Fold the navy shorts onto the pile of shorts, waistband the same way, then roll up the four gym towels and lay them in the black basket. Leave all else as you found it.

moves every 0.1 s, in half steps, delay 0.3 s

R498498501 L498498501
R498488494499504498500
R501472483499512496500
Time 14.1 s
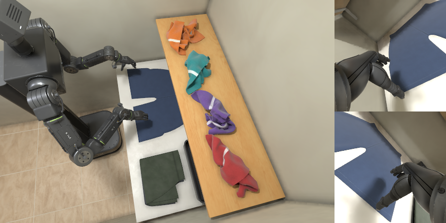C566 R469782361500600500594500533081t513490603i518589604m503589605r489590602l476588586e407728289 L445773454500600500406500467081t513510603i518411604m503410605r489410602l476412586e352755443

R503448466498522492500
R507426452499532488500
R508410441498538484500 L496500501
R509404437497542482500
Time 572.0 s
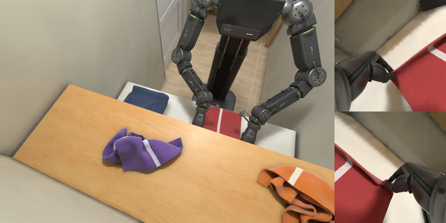C563 R534733336500598478468479408000t513536604i513549606m505538553r492536547l482535542e511686439 L588733315485598484539521590000t512466604i514458605m505462553r492464547l482465542e667674384

B558500500
B555499500
B553500500
B550500500
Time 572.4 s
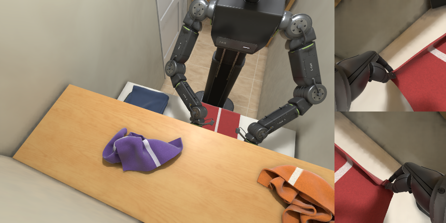C563 R524733313500598478467479408000t513536604i513549606m505538553r492536547l482535542e502686416 L578733292485598484539521590000t512466604i514458605m505462553r492464547l482465542e658674360

B546500500
B542500500
B538500500
B533500500
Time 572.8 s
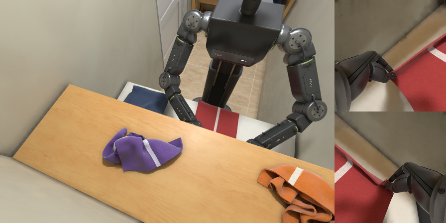C563 R516733293500598478467479408000t513536604i513549606m505538553r492536547l482535542e493686395 L570733271485598484539521590000t512466604i514458605m505462553r492464547l482465542e649674340

B528500500
B523500500
B518500500
B512500500
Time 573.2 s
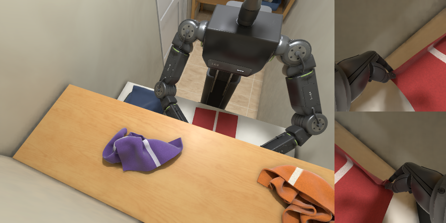C563 R511733278500598478467479408000t513536604i513549606m505538553r492536547l482535542e488686380 L565733257485598484539520590000t512466604i514458605m505462553r492464547l482465542e644674325

B506500500
hold
hold
Li509539469
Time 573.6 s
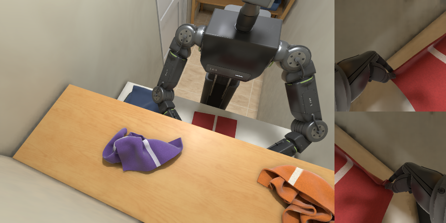C563 R508733272500598478467479408000t513536604i513549606m505538553r492536547l482535542e485686373 L562733251485598484539520590000t512466604i514458605m505462553r492464547l482465542e641674317

hold
hold
hold
hold
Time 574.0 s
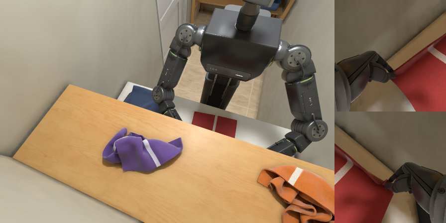C563 R509733273500598478467479408000t513536604i513549606m505538553r492536547l482535542e485686373 L562733251485598484539521590000t512466604i514458605m505462553r492464547l482465542e641674317

hold
R499500504493500502500 L501500508493498502500
R500504506486498504500 L501504511485496506500
R502508510475498508500 L503508521475494511500
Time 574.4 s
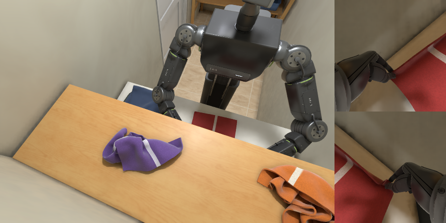C563 R509733272500598478467479408000t513536604i513549606m505538553r492536547l482535542e485686372 L562733251485598484539521590000t512466604i514458605m505462553r492464547l482465542e640674317

R503512513468498510500 L507512526470494514500
R504516517463500510500 L507516532463494516500
R506520518461500512500 L509520536463494516500
R506524518461502512500 L510522537463496516500
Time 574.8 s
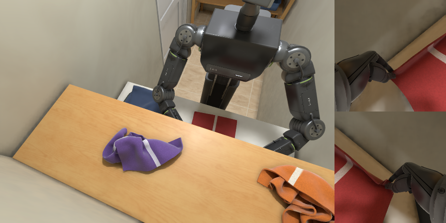C563 R509734273497595470469471410000t513537604i513549606m505538553r492536547l482535542e485687375 L563734252482595476537529588000t512466604i514458605m505462553r492464547l482465542e641677320

R505524519464502512500 L510524537464496514500e493556583
R506526521468502510500 L510526537468498513500
R505524519472502508500 L510528537471498510500
R505526519476502506500 L509528536477498509500
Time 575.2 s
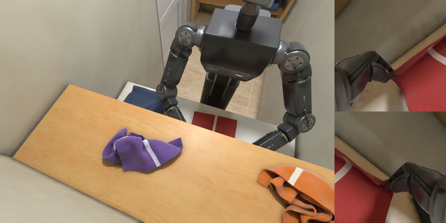C563 R509736274491587451471451418000t512537604i513549606m505538553r492536547l482535542e489693382 L564736257475587458531549582000t512466604i514458605m505462553r492464547l482465542e643686332

R506526521481502505500 L509528533481498507500
R506524521486500504500 L508526531
R506522518 L507522526492500504500i509539469
R504518514 L506518521
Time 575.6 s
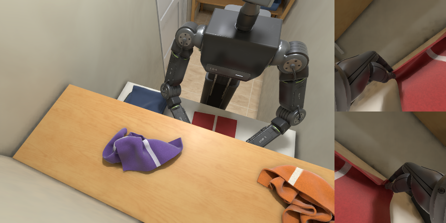C563 R510740277487578439473438426000t512537604i513549606m505538553r492536547l482535542e494697387 L565740262471578445526562574000t512466604i514458605m505462553r492464547l482465542e642693343

R504514511 L503512515
L502506510500500500500
R500504506
hold
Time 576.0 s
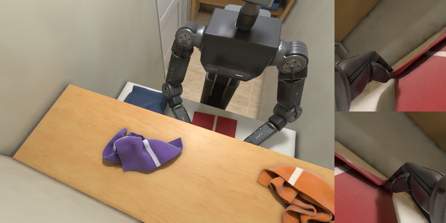C563 R511744279486575436474434429000t512537604i513549606m505538553r492536547l482535542e496698388 L566744266469575441525566571000t512466604i514458605m505462553r492464547l482465542e641695348

hold
hold
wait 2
R497498500
hold
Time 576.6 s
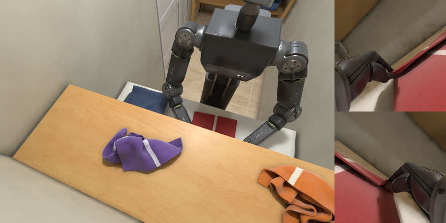C563 R511745280486575436474435429000t512537604i513549606m505538553r492536547l482535542e497698389 L567745266469575442525565571000t512466604i514458605m505462553r492464547l482465542e641695349

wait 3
R502500510 L502500510
R506500518 L504500517
R508500525 L508500522
R507500526 L508498522
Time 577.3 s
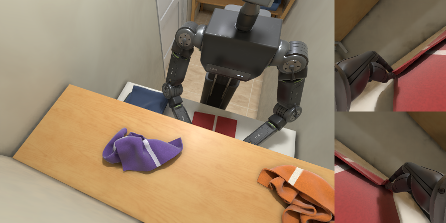C563 R511745279486575436474435429000t512537604i513549606m505538553r492536547l482535542e496698389 L567745266469575442525565571000t512466604i514458605m505462553r492464547l482465542e641695349

L504500517i509539469
R501500511 L502500510
hold
hold
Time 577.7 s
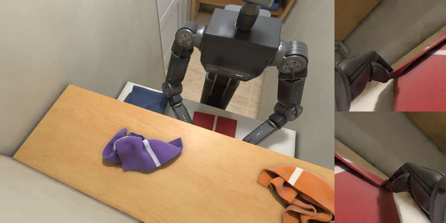C563 R512745283486575436474435429000t512537604i513549606m505538553r492536547l482535542e496699391 L568745269469575442525565571000t512466604i514458605m505462553r492464547l482465542e642695351

hold
R499498507514500496500t506534477i509459473m500500501r500500501l500500501e490498502 L503498505514500493500t507464477i508535474r500500501l500500501
R499498510529500490500t503515491i504478489m500498503r500499503 L504496508527502489500t503483491i503517490m500501504r500502502l500500502
R501496511542498488500t500489500i500503498m500500505r500498507l501499504 L504494511540504484500t501508499i499491499m500500506r500502505l501502506
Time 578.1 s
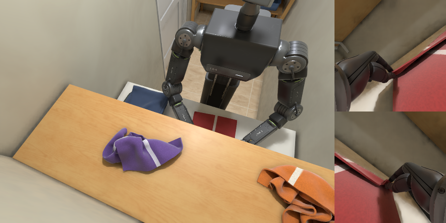C563 R512745283486575436474435429000t512537604i513549606m505538553r492536547l482535542e496699392 L568745270469575442525565571000t512466604i514458605m505462553r492464547l482465542e643695351

R504496511546496486500t500480500i499513499m500500505r500499505l501498506 L501494511544504482500t501517500i498480500m500501508r500502507l500502504
R504498508548494486500t499479500i498516499m500500504 L501500508545504480500t501518501i498479500m500500506
R503502505548494486500t500485500i499513500m500500502r500500502l500499503 L499504504548504480500m500501503l500500501
R502504501550494484500t500495500i500504500m500500502 L498506499548506480500t500505500i500495500m500500501r500500502l500500501
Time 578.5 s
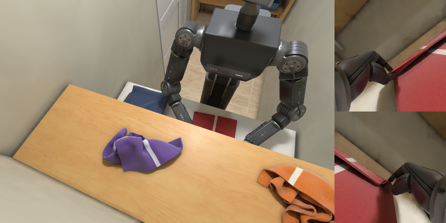C563 R512745285490585448471447420000t513532604i514550605m505537557r492534552l482534545e494698393 L568745271474584453529553580000t512470603i514454604m505463558r492466550l482466546e645694350

R500506500548496486500t500500501m500500503r500500502l500500501 L497506495548506480500t500501500i500501500
R500504497547496485500i500498500 L497504495547504482500l501500502
R501502498543496486500t500501500i500499500r500500501 L497502495543504484500
R501500498532498490500 L497500497532502487500
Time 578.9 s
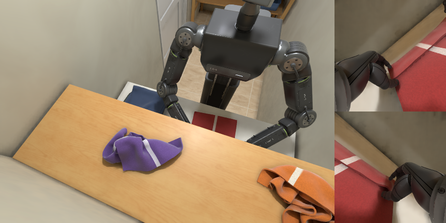C563 R512746286498596471470472409023t513515604i513564605m505537560r492534554l482533549e489695388 L568746272483596476535528589022t513484604i513436605m505464562r492467555l482467548e648687338

hold
R499498502507500498500 L500498503t500499500
hold
hold
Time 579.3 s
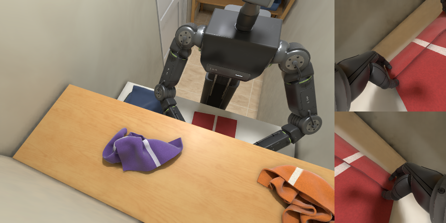C563 R513747286505600493470495405021t513516604i513563605m505537562r492534555l482533550e487691380 L568747271491600498539505592021t513484605i513438605m505464562r492467556l483467550e645682328

hold
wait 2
Li500501501
hold
hold
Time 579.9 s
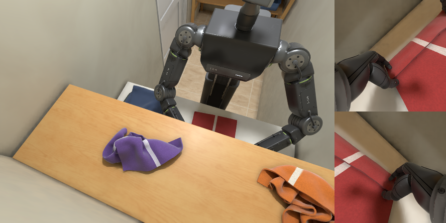C563 R513747286506600494470496405021t513516604i513563605m505537562r492534555l482533550e486691379 L568747272492600500539503592020t513483605i513438605m505464562r492467556l483467550e645681327

R500498503e494494495 L499498502
R500490503500498500500e492494494 L499490502
R502480501501496498500e488490493 L499482502
R505466497504492498500 L494468500504502498500i500500499
R508458491508490496500 L487460497507504498500e498478472
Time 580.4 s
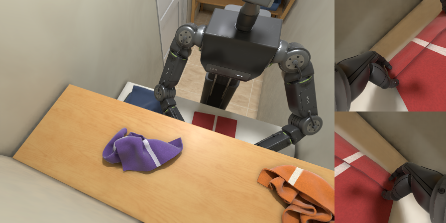C563 R513747286506600494470496405021t513516604i513563605m505537562r492534555l482533550e486690379 L568747272492600500539503592020t513483605i513438606m505464562r492467556l483467550e645681327

R510458485509486495500 L478458489510506498500
R511464478511482496500 L469462484513508497500i500499500
R513472472511480496500 L460468479514508496500
R514476468511480496500 L457474477514508496500
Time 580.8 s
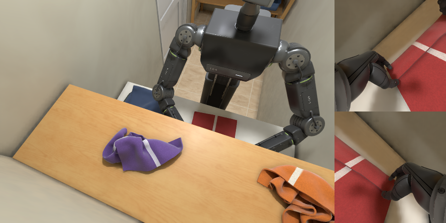C563 R514742285507600497474499403021t513516604i513563605m505537562r492534555l482533550e484689378 L567742271493600502540501592020t513483605i513438605m505464562r492467556l483467550e645679325

R517482464511486496500 L458482478512506495500
R516488466511492496500 L463488479511504496500
R514492470510496498500 L470492486508502496500
R511494478507498498500 L479496490
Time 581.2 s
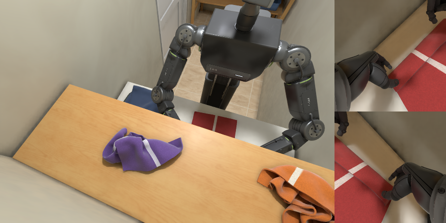C563 R516738281509600504485506401021t513516604i513563605m505537562r492534555l482533550e484685372 L561738268495599509544494590020t513483605i513438605m505464562r492467556l483467550e641677319

R507496488
R504498495503500500500 L494498500501500498500
hold
hold
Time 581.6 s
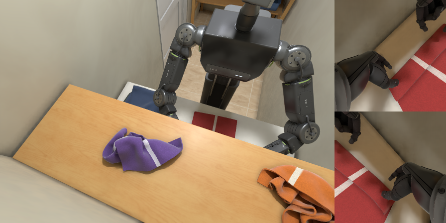C563 R518737276510599510487511401021t513516604i513563605m505537562r492534555l482533550e487682365 L557737265497599514545489589020t513483605i513438605m505464562r492467556l483467550e634676316

R499498502
hold
Lt500501500i500499500m500500501
Lt500507501i500492501m499499510r500501504l500501501
Lt500516501i502485501m499492527r499499521l501504510
Lt500523499i501479499m498468539r497477542l499493531
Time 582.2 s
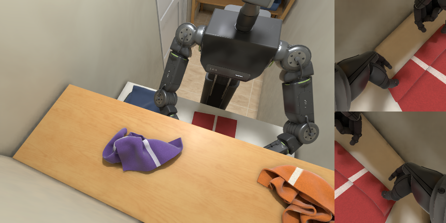C563 R518737275510599511487512402021t513516604i513563605m505537562r492534555l482533550e488681364 L556737265498599515544488589020t513483605i513438605m505464562r492467556l483467550e633676315

Lt500521498i503484499m499450532r497454542l495466539
Li502490499m499456515r498446524l492447526
Li503495499m500475502r500468506l495455507
Lm500491499r501484498l499476495
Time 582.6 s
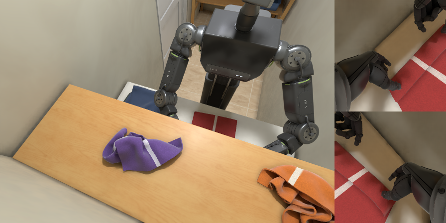C563 R518737275510599511487512402021t513516604i513563605m505537562r492534555l482533550e488681364 L556737265498599515544488589046t513498606i514423606m504455590r491465579l483470563e633676315

Lr500493498l500490495
hold
Rt500499500i500502500m500500501
Rt500493501i501509501m499501511r499500503l500500501
